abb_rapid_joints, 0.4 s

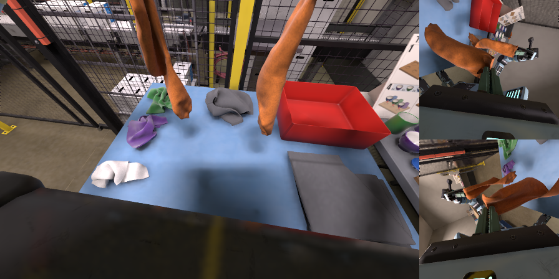R joints 116 35 -42 84 -59 85 -119, 516 -113 479, -1 88 -47, 1 -47 -88, 4. L joints 118 45 -43 82 129 -91 55, 506 196 480, -1 -87 -49, 0 -49 87, 3. Torso joints 405. Base. Head 8 54. Camera 187 11 500, 57 9 -81, 15 -99 0
T_ROB_R: MoveAbsJ [115.7,35.2,-41.6,84.4,-58.6,85.3,-119.1], vmax, fine, tool0;
T_ROB_R: g_MoveTo 3.5;
T_ROB_L: MoveAbsJ [117.5,45.1,-43.5,82.3,129.0,-91.1,55.3], vmax, fine, tool0;
T_ROB_L: g_MoveTo 2.7;
Set_torso [405.1];
Set_base [0.0,0.0,0.0];
Set_head [8.5,54.5];

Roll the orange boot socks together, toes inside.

T_ROB_R: MoveAbsJ [116.2,35.5,-42.1,84.6,-58.1,84.8,-118.7], vmax, fine, tool0;
T_ROB_R: g_MoveTo 0.3;
T_ROB_L: MoveAbsJ [118.2,45.1,-43.9,82.4,129.3,-90.9,56.0], vmax, fine, tool0;
T_ROB_L: g_MoveTo 0.1;
Set_torso [407.1];
Set_base [-0.2,-0.2,0.0];
Set_head [8.3,54.5];
